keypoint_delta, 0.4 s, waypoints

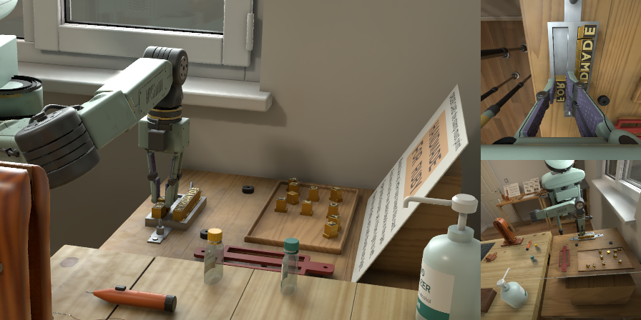R -124 536 1421, 0 100 0, 97 0 -23, 18. Base. Camera 585, 1 31 95, 100 -4 0

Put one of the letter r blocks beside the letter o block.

R499506497505499499496499501 B500500500
